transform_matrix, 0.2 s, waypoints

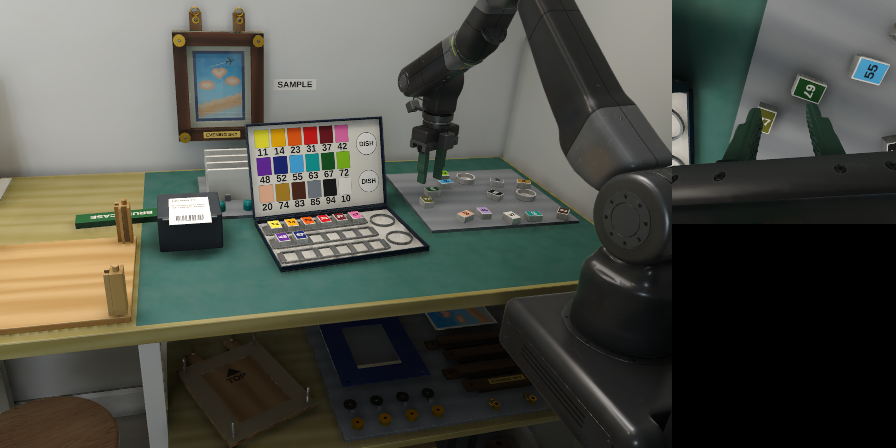R 691 35 868, 0 0 -100, 42 -91 -1, 43. Base. Camera -512 598 1382, 86 -25 -45, -25 -97 5
matrix: 0.909 0.416 -0.005 0.691 0.416 -0.909 0.004 0.035 -0.003 -0.006 -1.000 0.868; gripper: 0.043
base: 0.000 0.000 0.000

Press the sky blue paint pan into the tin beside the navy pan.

matrix: 0.974 0.226 0.004 0.729 0.226 -0.974 0.004 -0.012 0.004 -0.003 -1.000 0.861
